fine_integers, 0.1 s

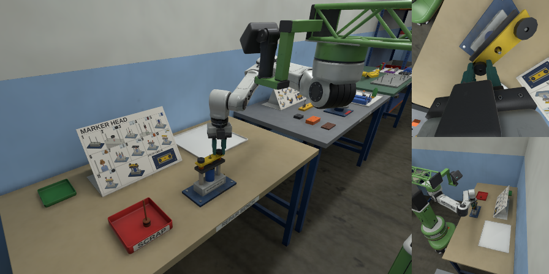R 616 237 973, 0 0 -100, 47 88 0, 27. Base. Camera -83 773 1484, 74 -50 -45, -56 -83 0
61646,23692,97268,-7673,-30464,10,2699,0,0,0

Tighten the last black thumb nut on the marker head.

61667,23697,97338,-15414,-27370,12,0,0,-16,0
